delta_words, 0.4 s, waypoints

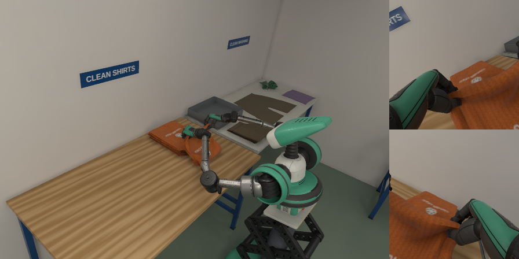R 196 996 1732, -48 88 4, -71 -41 57, 3, tips 16 31 125, 22 50 125, 5 49 126, -12 48 122, -27 88 110. L 72 999 1578, -14 89 44, 70 40 -59, 3, tips 15 -34 126, 22 -53 126, 2 -51 127, -13 -48 123, -28 -49 109. Base. Camera 1964, 6 51 86, 99 -11 0

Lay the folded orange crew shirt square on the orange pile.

R left 13 down 19 away 11 close 3t503535485i497481491m500491495r500500499l500501500 L left 14 down 19 away 11 close 3t504461483i497520490m503513493r500502499l500500500 B501500500
